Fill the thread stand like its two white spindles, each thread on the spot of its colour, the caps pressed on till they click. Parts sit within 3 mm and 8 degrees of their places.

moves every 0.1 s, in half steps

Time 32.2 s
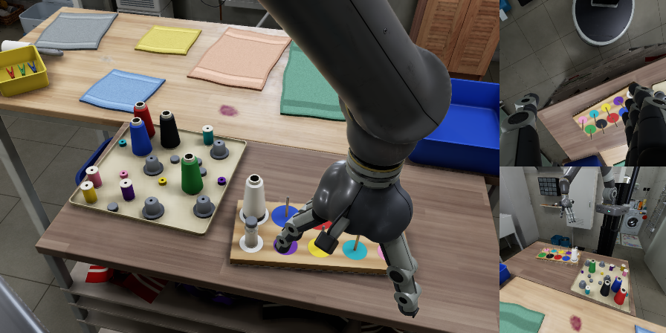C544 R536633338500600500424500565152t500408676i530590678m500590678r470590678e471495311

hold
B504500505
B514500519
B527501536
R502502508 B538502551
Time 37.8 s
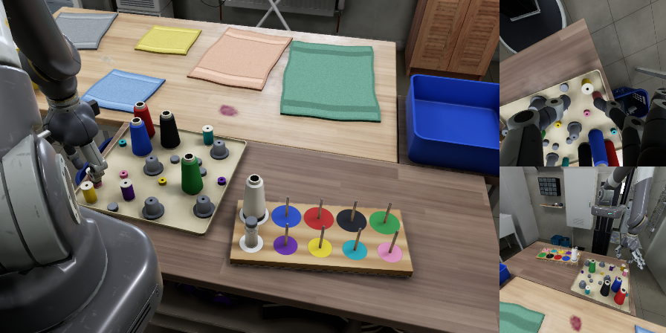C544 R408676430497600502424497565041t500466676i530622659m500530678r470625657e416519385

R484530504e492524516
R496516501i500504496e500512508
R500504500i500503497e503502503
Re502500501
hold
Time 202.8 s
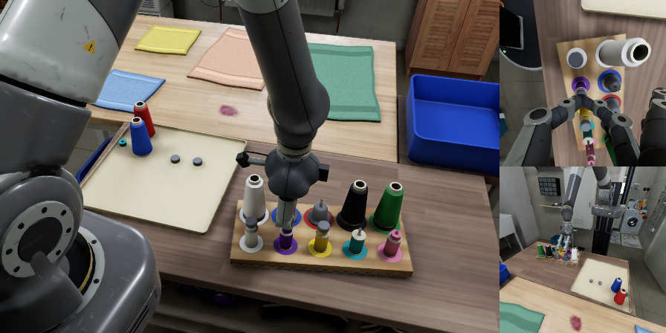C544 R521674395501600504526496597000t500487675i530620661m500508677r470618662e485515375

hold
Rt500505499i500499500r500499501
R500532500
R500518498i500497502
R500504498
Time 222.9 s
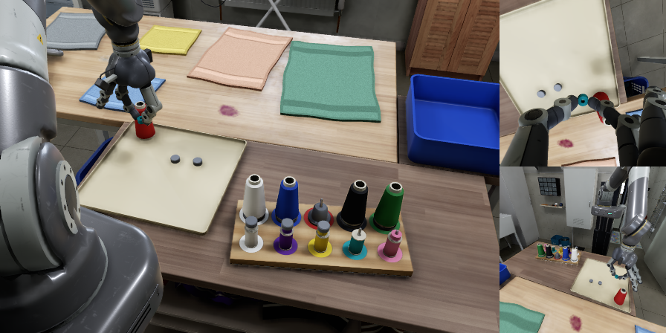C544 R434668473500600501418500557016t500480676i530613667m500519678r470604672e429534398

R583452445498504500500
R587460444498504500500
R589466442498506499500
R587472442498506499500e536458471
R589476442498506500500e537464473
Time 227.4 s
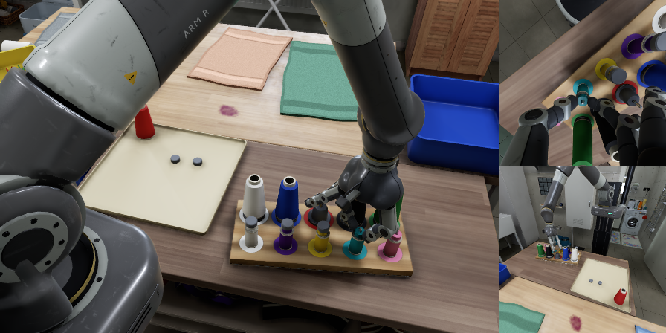C544 R558679392501600499434501576016t500479676i530613667m500519678r470603672e506529370

hold
hold
Rt500503499m500496499
Rt500501500m500499500
Rt500498500m500501500
Rt500497500m500502500
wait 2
Rt500499500i500503497r500506497
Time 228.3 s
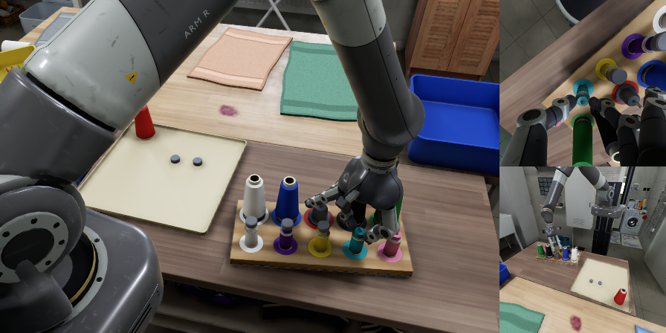C544 R558680392501600500434501576022t500476676i530613667m500521678r470603672e506529370

Ri500507494r500513492
R500492500t500496500i500510492m500504500r500516489
R500476500i500511491r500514490
R495456503r500509493
R484438512i500505496r500505496
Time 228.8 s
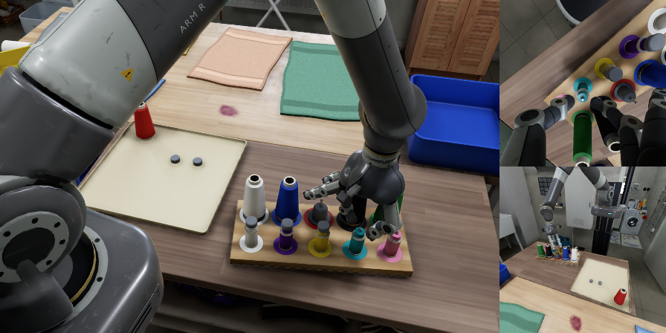C544 R557674392501600500434501576029t500473676i530620661m500525678r470623659e504525369

R467434524t500497500i500505496m500503500
R446438542i500503497r500503497
R433454553r500502498
R424468561t500499499i500502498e438476525
R421482564i500504496r500503497e439486529
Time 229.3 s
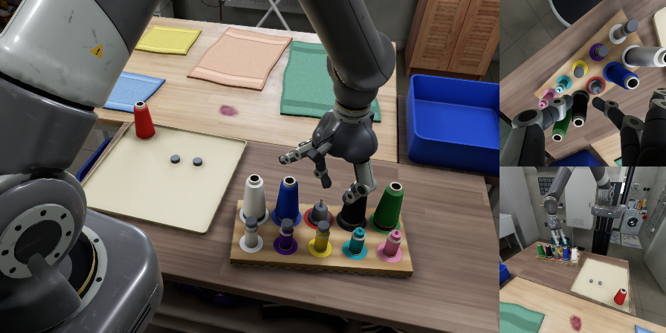C544 R542660404501600500434501575034t500470676i530622660m500527678r470623659e489514372

R421490564r500503497e445492528
R418498563e449498527
R419502565e451500528
R419506565e452506530
R421510566e454510532
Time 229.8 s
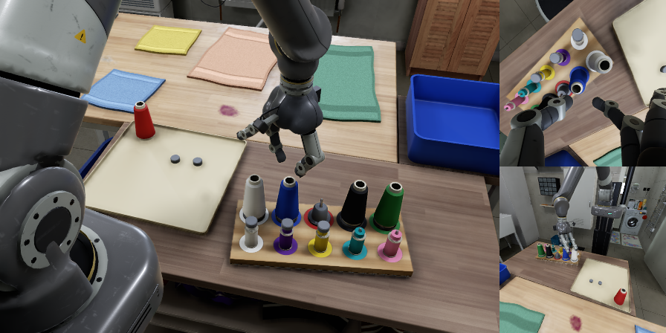C544 R520659421501600499435501576034t500470676i530622659m500528678r470622659e474513379

R421516564e454516532
R420518562e456518531
R420520562e456520531
R421524564e457526533
R422530562e457530533
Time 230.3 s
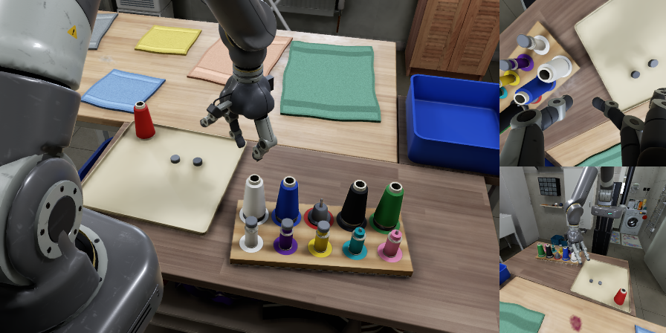C544 R498665439501600499435501576034t500470676i530622659m500528678r470622659e462519389

R422532560e457534533
R424534560e457538533
R426538561e459542533
R430546558e461548534
R431552556e463556534
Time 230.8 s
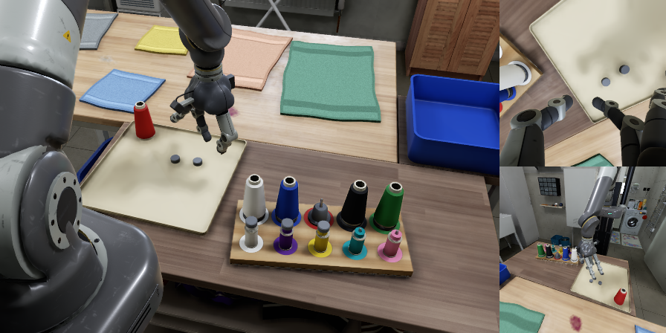C544 R478675455501600499435501576034t500470676i530622659m500528678r470622659e449531398

R439556548e470558530
R453558536e477556526
R471552524e488546519
R486540512e497532513
R497524505e501516506
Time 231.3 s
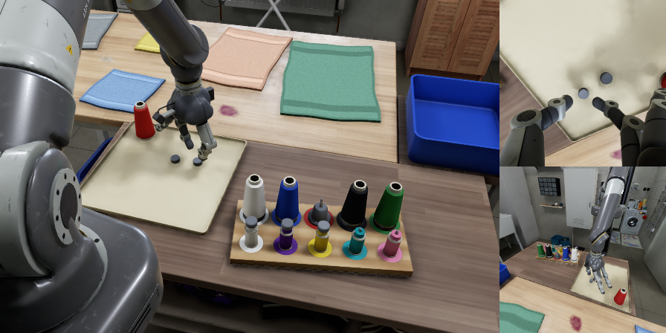C544 R466689464501600499435501576034t500470676i530622659m500528678r470622659e444545405

Re502504501
hold
hold
hold
R500508502
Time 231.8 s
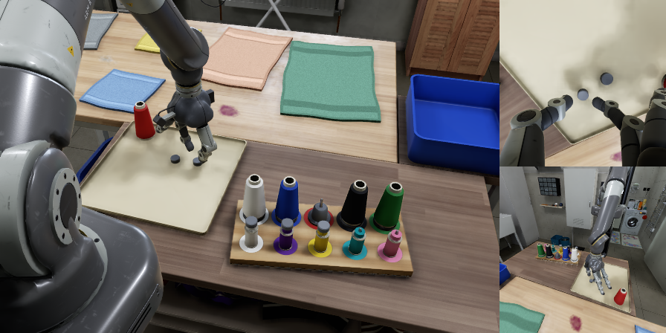C544 R466691465501600500434501576034t500470676i530622659m500528678r470622659e444546405

R500518502
R500526502
R502528500t500503500i500503498m500495500r500502498
R502522500t500504500
R500514500t500504500m500495500
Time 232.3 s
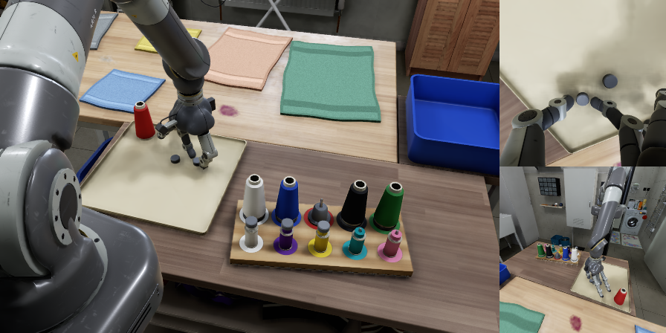C544 R467697465501600499434501575028t500473676i530624658m500524678r470621660e445551407

Rt500504500m500495500r500503497
Rt500504500m500495500
Rt500504500m500495500
Rt500499500m500499499
Rt500502499i500497502m500495498r500502498
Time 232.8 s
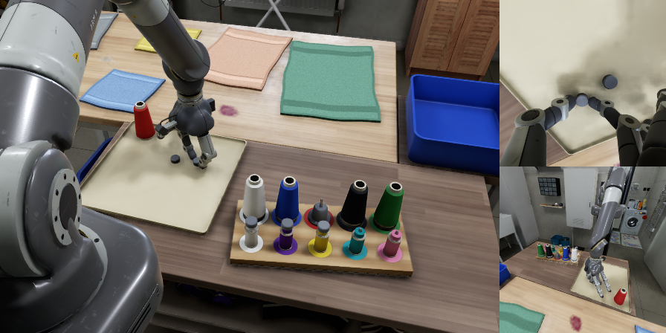C544 R467697465501600500434501576022t500475676i530624657m500520678r470621661e445551407

Rt500503499i500493506m500493498r500498501
R500502500t500504499i500492506r500496503
Ri500492506r500496503
Ri500492506r500499501
Ri500493505
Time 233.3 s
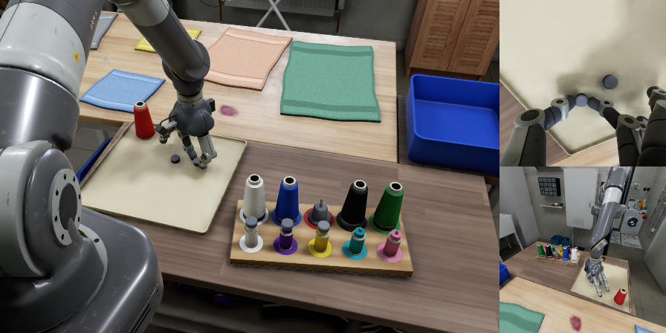C544 R467697465501600500434501576020t500476675i530613666m500519678r470612668e445551407

R500500500i500493505r500501499
R502488500i500492505
R505470497
R516446488t500505499i500495503r500497502
R527430477
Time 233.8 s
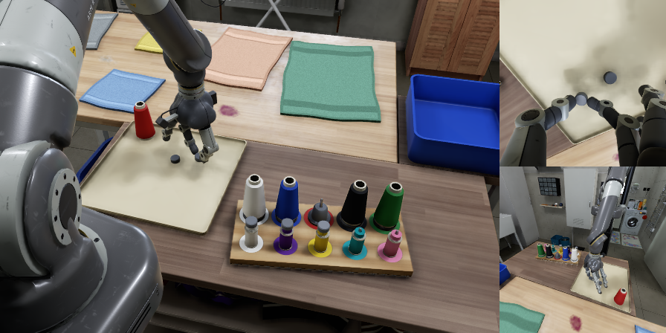C544 R469689463501600500434501576015t500478675i530603672m500516677r470611668e445545405

R543424465
R555428456t500503500m500496499r500498501e523432466
R564434450t500501501i500522484m500500501r500515488e528438464
R569442444t500502501m500499502e535444465
R550462461t500503501m500499502
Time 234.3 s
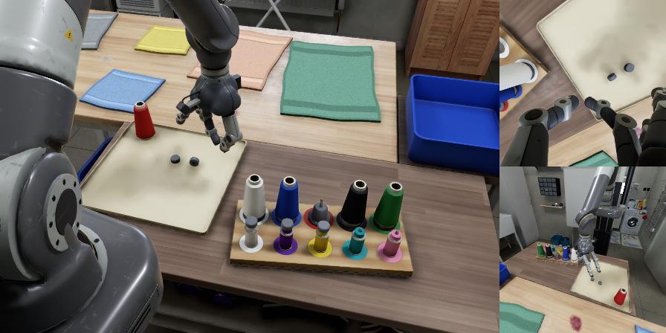C544 R485671450501600500434500576009t500481676i530621660m500513678r470622659e453527396

R519488485t500504501i500506495m500496501
Rt500505500m500495500
R497502503t500505500m500495500
Rt500506500
Rt500505500
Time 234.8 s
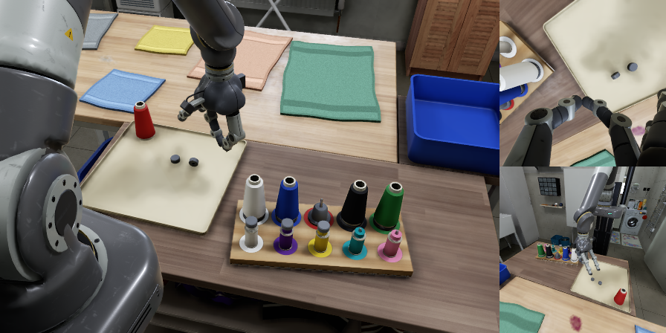C544 R486670450501600500434501576000t500487676i530625657m500508679r470624657e454526395

R497494503500498500500t500493500m500510500
R491482506502494501500t500483499m500518499
R482480512503486503500m500517499
R472488519505478505500t500488500
R461500528506472507500
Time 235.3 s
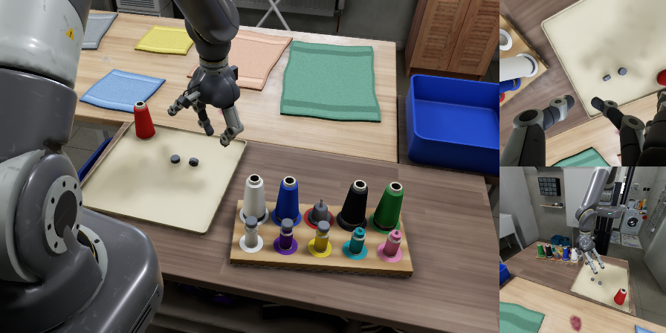C544 R480667453498600503425496566031t500472676i530625657m500526678r470625657e455523393

R457512533506468509500
R455520534506466509500t500499500
R455526534506464509500
R455532534507464511500
R455538534505466511500
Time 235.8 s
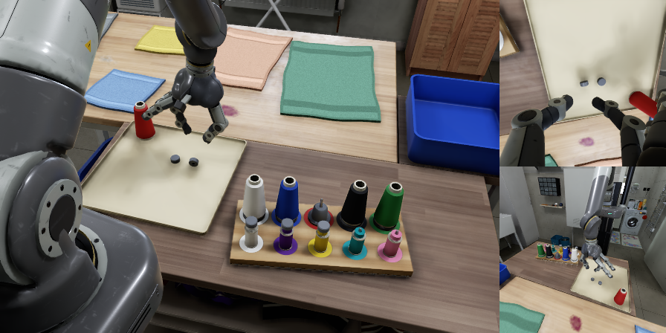C544 R468674462488599505408487538034t500470676i530625657m500527678r470625657e460529396

R457544533504468509500
R459552533504468509500
R467552524502474510500
R479548515502484508500e507548519
R490538509e501536514
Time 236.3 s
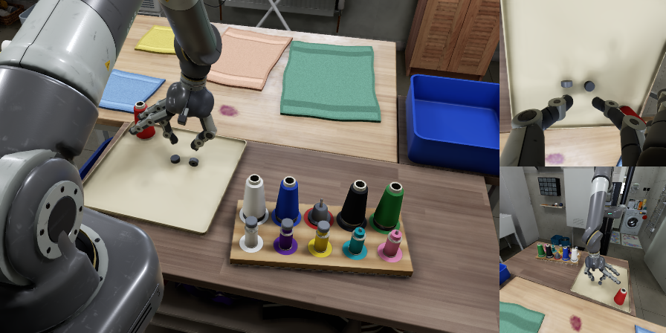C544 R459688469479598503403479515034t500470676i530625657m500527678r470625657e464544403

R494528501502498501500
R499518496
R501510494
R499504488
R498502484
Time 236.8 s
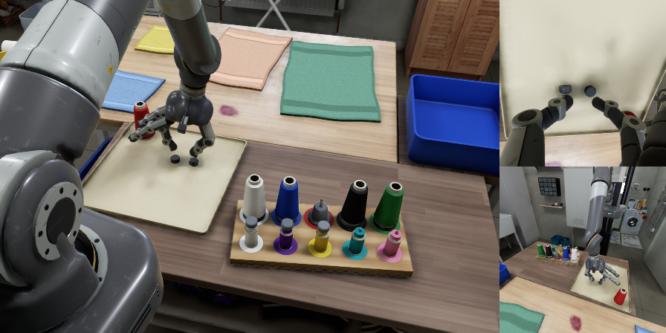C544 R458691467479598503403479515034t500470676i530625657m500527678r470625657e466547403

R498500484
R499498486
R498496484
R499494486
R499486488
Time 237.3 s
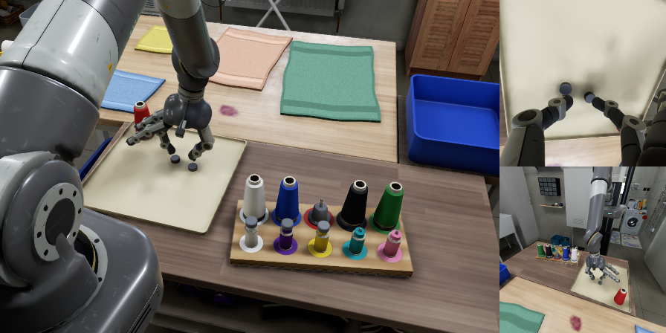C544 R458690463479598504403479515034t500470676i530625657m500527678r470625657e466544402

R499474496
R511478487498500490500
R533502465494500475500
R535512465496500474500
R519508483499500486500
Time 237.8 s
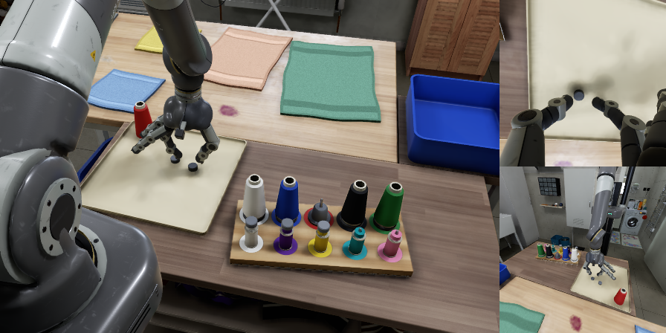C544 R463689457493600502401493515034t500470676i530625657m500527678r470625657e459539401

hold
hold
hold
R499510506498500492500
R501522514497500486500
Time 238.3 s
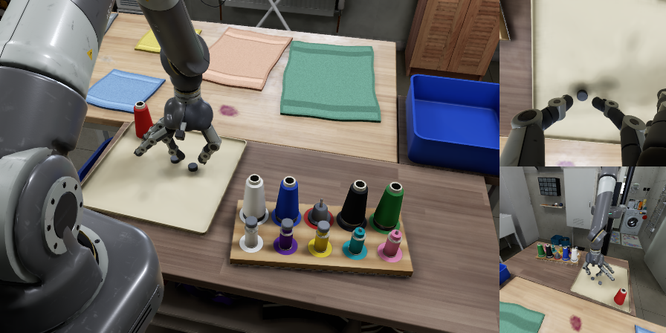C544 R464690458497600501401497515034t500470676i530625657m500527678r470625657e456539402

R497534511497500488500
R499536504t500505500m500496500
R502528500m500495500
R502518500t500505500m500495500
Rt500505500m500495500
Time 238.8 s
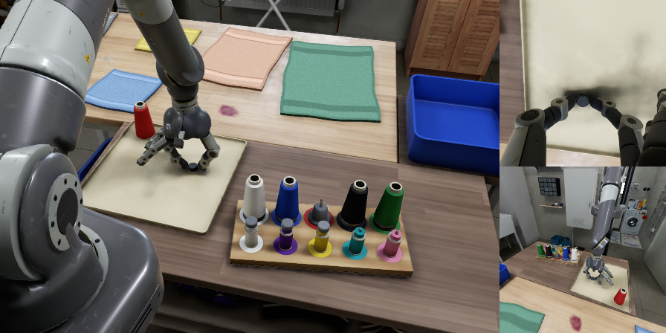C544 R464697459501600500401501516024t500475676i530625657m500522678r470625657e451547405

Rt500505500m500495500
Rt500505500m500495500
Rt500502499i500499501m500497499r500499501
Rt500502499i500495505m500496498r500495504
Ri500493506r500493506
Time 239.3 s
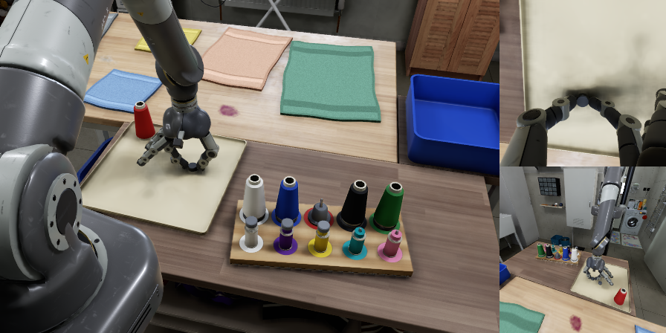C544 R464697460501600500401501515021t500477676i530622659m500521678r470622660e451546405

Rt500504499i500493506m500494499r500493506
Ri500495504m500494499r500493506
Ri500495504r500495503
Rr500499500
hold
